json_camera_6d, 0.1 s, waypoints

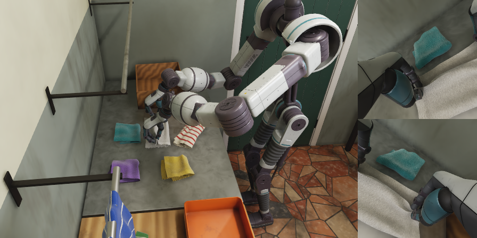R -136 -21 1807, 11 79 61, -99 14 -1, 0, tips 22 44 154, 32 63 155, 6 64 154. L -124 100 1641, 11 79 60, 99 -16 3, 1, tips 24 -50 151, 30 -72 154, 6 -71 154. Base. Camera 1913, -1 -80 -60
{"right": {"position": [-0.136, -0.021, 1.807], "rotation": [0.091, 0.601, -0.794, -0.990, 0.141, -0.006], "gripper": 0.000, "thumb": [0.022, 0.044, 0.154], "index": [0.032, 0.063, 0.155], "middle": [0.006, 0.064, 0.154]}, "left": {"position": [-0.124, 0.100, 1.641], "rotation": [-0.119, -0.593, 0.797, 0.987, -0.160, 0.028], "gripper": 0.001, "thumb": [0.024, -0.050, 0.151], "index": [0.030, -0.072, 0.154], "middle": [0.006, -0.071, 0.154]}, "base": [0.000, 0.000, 0.000]}

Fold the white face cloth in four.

{"right": {"position": [-0.146, -0.015, 1.810], "rotation": [0.091, 0.600, -0.795, -0.989, 0.148, -0.001], "gripper": 0.000, "thumb": [0.024, 0.068, 0.145], "index": [0.029, 0.050, 0.148], "middle": [0.007, 0.058, 0.151]}, "left": {"position": [-0.133, 0.107, 1.644], "rotation": [-0.119, -0.591, 0.798, 0.986, -0.166, 0.024], "gripper": 0.000, "thumb": [0.024, -0.063, 0.146], "index": [0.030, -0.061, 0.149], "middle": [0.007, -0.066, 0.151]}, "base": [0.000, 0.000, 0.000]}
